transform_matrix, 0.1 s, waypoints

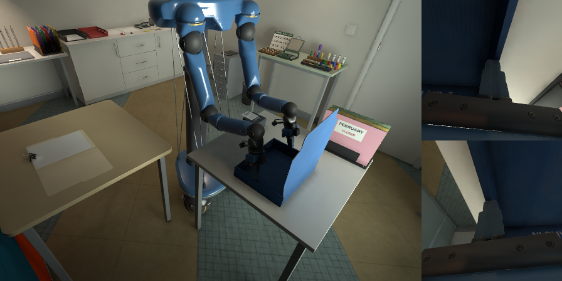R 598 -275 80, 26 -11 -96, -1 99 -12, 0. L 593 68 80, 25 10 -96, -2 99 10, 0. Base. Camera 965 -986 856, -55 58 -60, 70 71 5
right matrix: -0.966 -0.007 0.258 0.598 -0.037 0.993 -0.113 -0.275 -0.256 -0.118 -0.959 0.080; gripper: 0.000
left matrix: -0.968 -0.016 0.250 0.593 0.010 0.995 0.104 0.068 -0.250 0.103 -0.963 0.080; gripper: 0.000
base: 0.000 0.000 0.000

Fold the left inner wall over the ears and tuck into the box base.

right matrix: -0.974 -0.010 0.228 0.598 -0.034 0.994 -0.101 -0.276 -0.226 -0.106 -0.968 0.051
left matrix: -0.976 -0.013 0.219 0.592 0.010 0.994 0.105 0.069 -0.219 0.104 -0.970 0.053
base: 0.000 0.000 -0.001
